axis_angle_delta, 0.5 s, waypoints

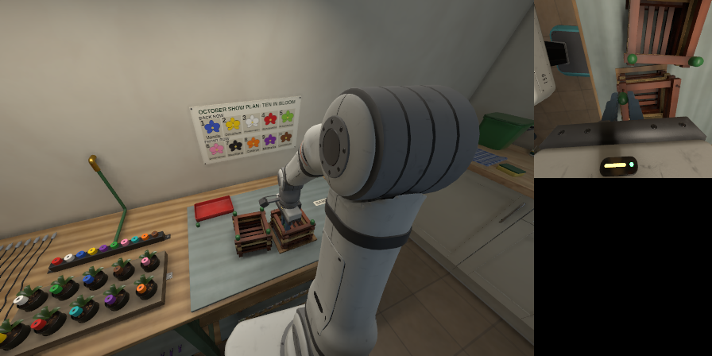R 404 -32 171, 0 0 -100, 99 14 0, 16. Camera 8 131 726, 77 -17 -62, -22 -98 0

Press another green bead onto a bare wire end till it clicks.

position: 0.0 -0.3 -2.4; rotation: 0.29 -0.91 -0.31 0.1; gripper: 0.0
